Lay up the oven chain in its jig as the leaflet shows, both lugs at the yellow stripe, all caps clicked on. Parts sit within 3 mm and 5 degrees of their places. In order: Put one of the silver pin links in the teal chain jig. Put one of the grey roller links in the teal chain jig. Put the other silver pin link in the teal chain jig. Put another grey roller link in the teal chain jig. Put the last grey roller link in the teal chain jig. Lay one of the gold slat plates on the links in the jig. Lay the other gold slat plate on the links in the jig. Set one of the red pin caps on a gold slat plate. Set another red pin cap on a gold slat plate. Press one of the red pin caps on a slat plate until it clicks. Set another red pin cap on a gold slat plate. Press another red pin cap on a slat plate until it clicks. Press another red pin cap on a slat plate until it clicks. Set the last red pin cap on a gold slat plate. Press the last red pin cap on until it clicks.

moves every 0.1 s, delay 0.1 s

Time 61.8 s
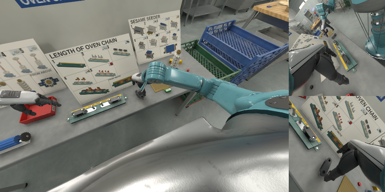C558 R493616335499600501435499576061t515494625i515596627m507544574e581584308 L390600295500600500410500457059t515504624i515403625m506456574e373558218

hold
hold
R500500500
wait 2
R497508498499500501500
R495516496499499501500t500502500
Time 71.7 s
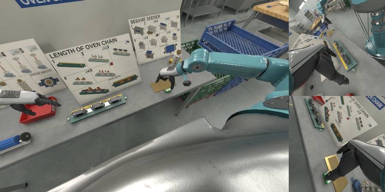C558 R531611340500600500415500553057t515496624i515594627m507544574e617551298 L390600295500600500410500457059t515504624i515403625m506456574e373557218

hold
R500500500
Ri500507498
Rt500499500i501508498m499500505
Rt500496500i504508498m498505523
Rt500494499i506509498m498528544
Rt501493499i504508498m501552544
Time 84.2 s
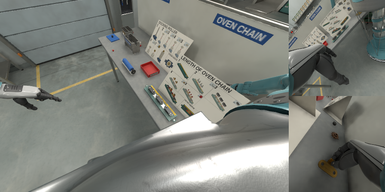C558 R635655351500600500478500598002t515538624i524554626m507555625e621549292 L387600302500600500410500457059t515504624i515403625m506456574e378568228

R500503500t500503499i499498499m499500500
Rt501510496i498495497m499498498
Rt502518493i499495496m500496496
Rt502518493i499495497m500494497
Rt503519493i498492496m499492496
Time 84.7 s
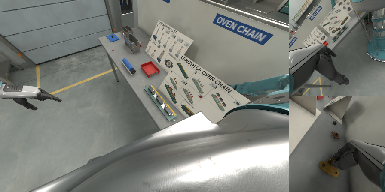C558 R635656351500600500478500598000t515539624i524552626m507554625e621550292 L387600302500600500410500457059t515504624i515403625m506456574e378568228

R500499501t502517494
R500492500
R500484500i498490496
R500483501501505500500
R499488503501510500500
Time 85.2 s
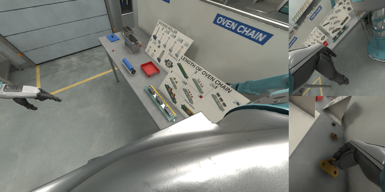C558 R635652351501600500479500598000t515539624i524553626m506553625e622547291 L387600302500600500410500457059t515504624i515403625m506456574e378568228

R498488508500514500500
R496484514500516500500
R495483513500513500500
R495486510500509500500
R496488509500506500500
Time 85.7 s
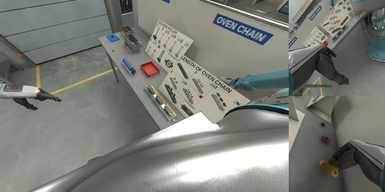C558 R633644356501600500503500600000t515539624i524552626m506553625e623540289 L387600302500600500410500457059t515504624i515403625m506456574e378568228

R496490508500505500500e503498495 Le501500500
R496490508500505500500e503500492 Le500501500
R496489508500506500500e503501493
R494486511501507500500e503500493 Le501500500
R490476518501509500500e502497493
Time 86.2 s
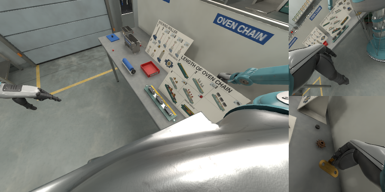C558 R631638361500600500514500599000t515539624i524552626m506553625e625538286 L387600301500600500410500457059t515504624i515403625m506456574e378568228

R485463525500512500500e502496495
R480455527500513500500
R477453526500512500500
R476453523500511500500
R474454520500510500500
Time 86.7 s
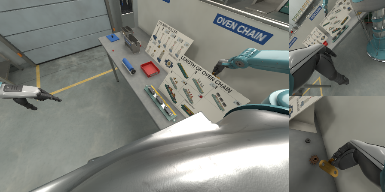C558 R621616374500600500535500594000t515539624i524552626m506553625e625537286 L387600302500600500410500457059t515504624i515403625m506456574e378568228

R471454516500509500500
R468454513500508500500
R465456510500508500500
R462459506499508500500
R458463502499507500500i497489496m500492497
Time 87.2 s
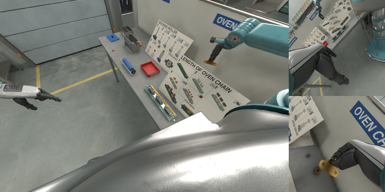C558 R604592380500600500549500587000t515539624i524552626m506553625e622536292 L387600302500600500410500457059t515504624i515403625m506456574e378568228

R455467498500507500500
R452473493500507500500
R449480488499507500500e485496525
R448491484499507500500
R447501481500507500500
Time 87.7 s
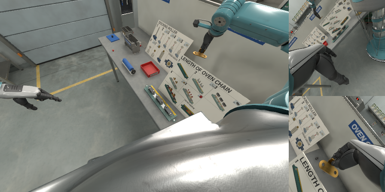C558 R578580376500600500560500580000t515539624i524552626m506553625e615536303 L387600302500600500410500457059t515504624i515403625m506456574e378568228

R449513479499507500500
R452520479499506500500
R456528480499505500500e475506524
R460533480500505500500
R463537481500506500500
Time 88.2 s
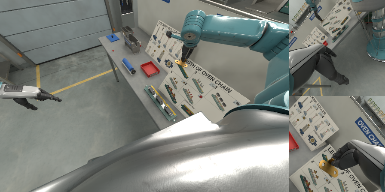C558 R555590366501600500568500574000t515539624i524552626m506553625e605538314 L387600302500600500410500457059t515504624i515403625m506456574e378568228

R466541481499506500500
R469544483499505501500
R471546485500505501500
R474548486500506500500e470524511
R475549487500506500500e468525509
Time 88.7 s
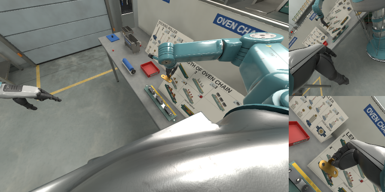C558 R537615356500600500576500565000t515539624i524552626m506553625e587551324 L387600302500600500410500457059t515504624i515403625m506456574e378568228

R477549488500506500500e469527505
R480548490500507500500e471528502
R485541492500508501500e475524500
R489532495500507501500
R494520497500505500500
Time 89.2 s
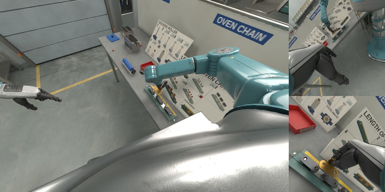C558 R528636352500600500583500556000t515539624i524552626m506553625e574562326 L387600301500600500410500457059t515504624i515403625m506456574e378568228

R498511499500503500500
R500504500
R500501500
hold
hold
R500501500500503500500
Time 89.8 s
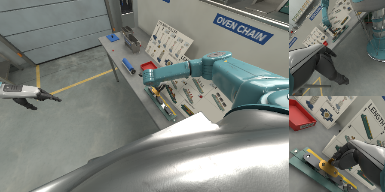C558 R527641351500600500585500552000t515539624i524552626m506553625e571565325 L387600302500600500410500457059t515504624i515403625m506456574e378568228

R501503500500506500500
R500505500
R500505500
R500506500
R500506500
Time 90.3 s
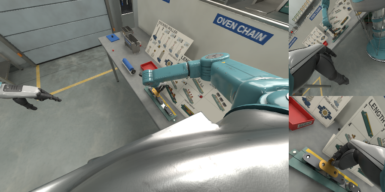C558 R527643351500600500588500548000t515539624i524552626m506553625e569567325 L387600302500600500410500457059t515504624i515403625m506456574e378568228

R500506500
R500506500
R499505500
R499503500
Rt503516494i497489495m500491495
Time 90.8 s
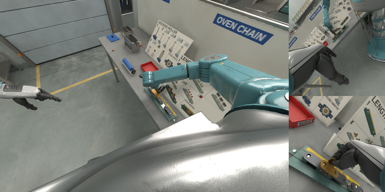C558 R527646351500600500588500548000t514540624i524552626m506554626e569568324 L387600302500600500410500457059t515504624i515403625m506456574e378568228

hold
hold
hold
hold
R498499499502501496500
R498498499504501491500
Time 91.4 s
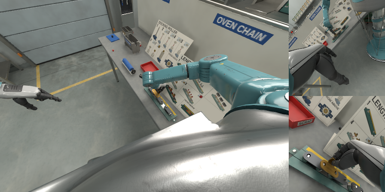C558 R527646351502600501588498547000t515539624i523552626m508553625e568569324 L387600302500600500410500457059t515504624i515403625m506456574e378568228

R497497499504501488500
R497498499503501488500
R498499500502501490500
R498501500501501491500
R499502500499500494500
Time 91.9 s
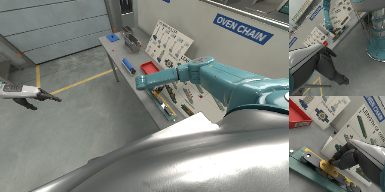C558 R527645351521598505587479545000t515539624i523552626m508553625e557571324 L387600302500600500410500457059t515504624i515403625m506456574e378568228

R499503500498500497500
hold
R500502500
hold
hold
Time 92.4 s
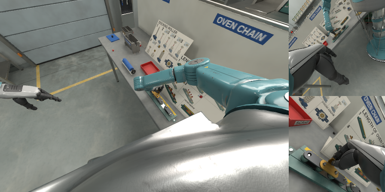C558 R527646351524597503586477546000t515539624i523552626m508553625e555572324 L387600302500600500410500457059t515504624i515403625m506456574e378568228

hold
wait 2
Rt502508498i499495498m499495498
Rt500499500i500499500m500499500
Ri500501500m500501500
Rt500498500i500501500m500502500
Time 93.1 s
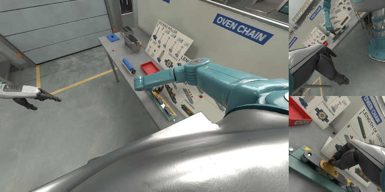C558 R527646351524597503586477546002t515538624i523553626m508555626e555572324 L387600302500600500410500457059t515504624i515403625m506456574e378568228

Rt500498500i500503500m500502499
R500498500t500497500i500503500m500503499
R500490500t500491500i500509499m500508499e501492504
R501480501t501493500i500508500m499507500
R504468506499500500500t501496500i500506500
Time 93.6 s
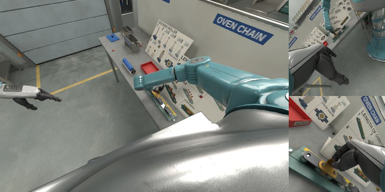C558 R527643351524597504586477546013t514532624i523559625m508561625e556571324 L387600302500600500410500457059t515504624i515403625m506456574e378568228

R508459511498501501500e516475510
R512452515498502501500i501501500m499500500e517464513
R515449517497502501500e517457512
R518448519497503501500e519456509
R520449520497503501500e520459505
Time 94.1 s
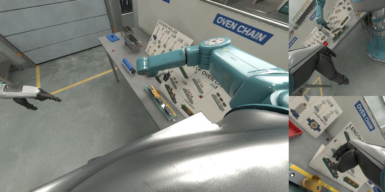C558 R533617359522598499588481544019t515530624i524564626m506563625e566551331 L387600302500600500410500457059t515504624i515403625m506456574e379568228

R522451520496503501500e520461502
R524452521496503501500e519459499
R527455522497504502500e516456497
R531458523497505502500e515458495
R536462524497505502500e515463492
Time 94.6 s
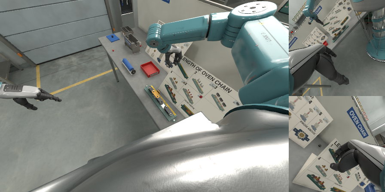C558 R547593370518598492591486539019t515530624i524564626m506563625e576529330 L387600302500600500410500457059t515504624i515403625m506456574e378568228

R541467525497506502500e517474491
R546475524497509502500
R551486520497511502500
R553498515498513502500
R554510508498515501500
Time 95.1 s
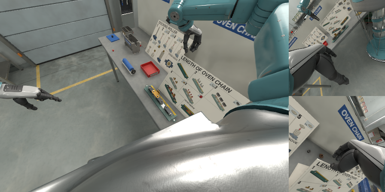C558 R568582380512598484596492526019t515530624i524564626m506563625e583523326 L387600302500600500410500457059t515504624i515403625m506456574e378568228

R552520500498517501500
R548526493499517501500
R543529486499517501500e517512493
R540530481500517501500
R537531476500518501500
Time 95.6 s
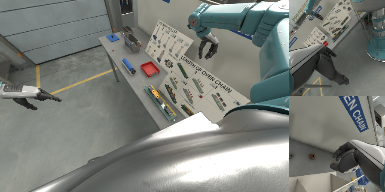C558 R595596375503598479600495492019t515530624i524564626m506563625e594530322 L387600302500600500410500457059t515504624i515403625m506456574e378568228

R536531473500518501500
R535530469499517501500
R534529467499517501500
R532528465500517501500
R531527463500517501500
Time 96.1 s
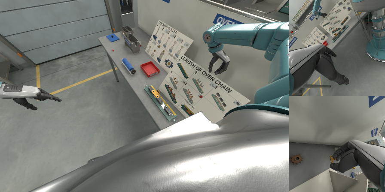C558 R612610361495597478593497464019t515530624i524564626m506563625e603536315 L387600302500600500410500457059t515504624i515403625m506456574e378568228

R531526461500518501500
R531524460500518501500
R530523458500517501500
R530521458500517501500
R528519459500517501500
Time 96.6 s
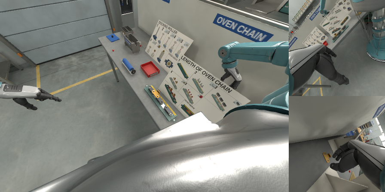C558 R629624337486597482575499434019t515530624i524564626m506563625e617541301 L387600302500600500410500457059t515504624i515403625m506456574e378568228

R526517461500517501500
R521514468500515501500
R515510477500512501500
R509507487500508500500
R504504494500505500500
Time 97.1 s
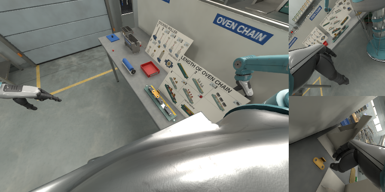C558 R638631323481597486557500418019t515530624i524564626m506563625e621541294 L387600302500600500410500457059t515504624i515403625m506456574e378568228

R501502498
hold
hold
hold
R500506499
R501513498
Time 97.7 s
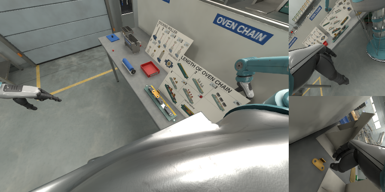C558 R639632322480597487555500417019t515530624i524564626m506563625e621541293 L387600302500600500410500457059t515504624i515403625m506456574e378568228

R502521496
R502526493
R503527489
R504525487
R504521489500500500500
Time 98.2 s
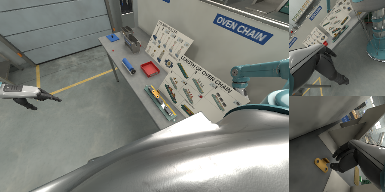C558 R640644318480597487555500417019t515530624i524564626m506563625e618546298 L387600302500600500410500457059t515504624i515403625m506456574e378568228

R503518492t500503500i500496500m500497500
R502515496t500505500i500494500m500495500
R500514498i500494500m500495500
R499512500t500504500i500493500m500495500
R500510500t500504500i500493500m500495500
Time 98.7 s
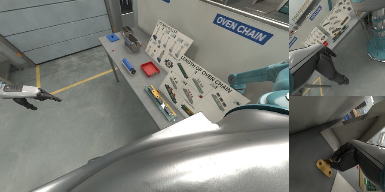C558 R641652315480597487556500417010t515534624i524559626m506559625e615550301 L387600302500600500410500457059t515504624i515403625m506456574e378568228

R500507500t500504500i500493499m500495500
R500504500t500504500m500495500
R500502500t500503499i499497499m500499499
Rt501509497i498495498m500497498
Rt501515494i497492497m499495497
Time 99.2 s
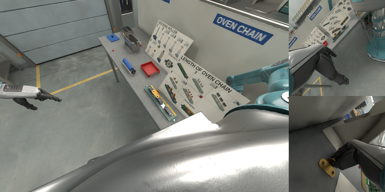C558 R641655315480597487555500417001t515536625i524552626m506553625e613553303 L387600302500600500410500457059t515504624i515403625m506456574e378568228

Rt502517494i497491497m499494497
Ri498491497m499493497
R500499500t502516494
R500493500500499500500i498491496
R500487502500498500500
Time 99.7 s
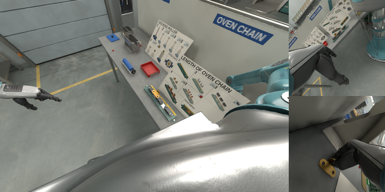C558 R641655315480597487556500417000t515538624i524551626m506553625e613553303 L387600302500600500410500457059t515504624i515403625m506456574e378568228

R499483506500494500500
R497480512500489500500
R493472521500485500500
R489463529500483500500
R486457532500483500500
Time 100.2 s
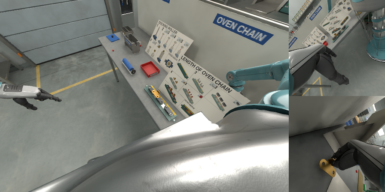C558 R639645321482597484567500426000t515538624i524551625m506553625e617546299 L387600302500600500410500457059t515504624i515403625m506456574e378568228

R485455533500484500500
R483455533499485500500
R481456532499485501500
R478456531500485501500
R477456530500486500500
